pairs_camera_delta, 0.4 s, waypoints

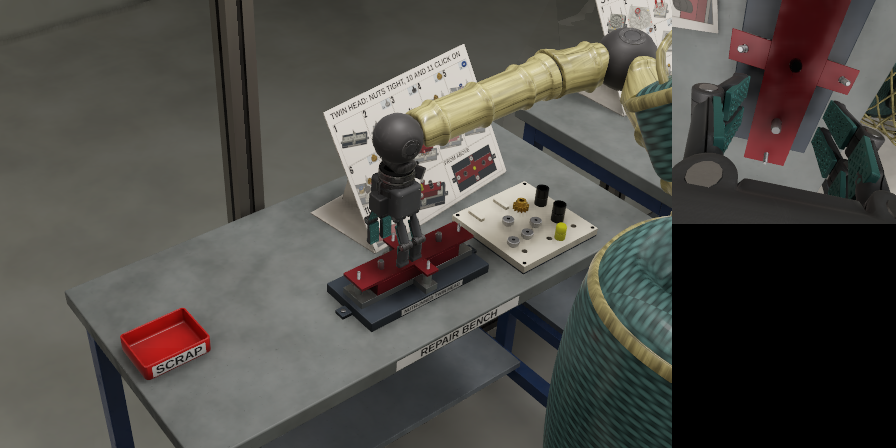R 107 38 1769, 1 79 61, 59 49 -64, 74. Base. Camera 1211, 0 -80 -60

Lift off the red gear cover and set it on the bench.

position x=+0 y=+11 z=+9 grip=+1 | base forward=+0 left=+0 turn_left=+0.0
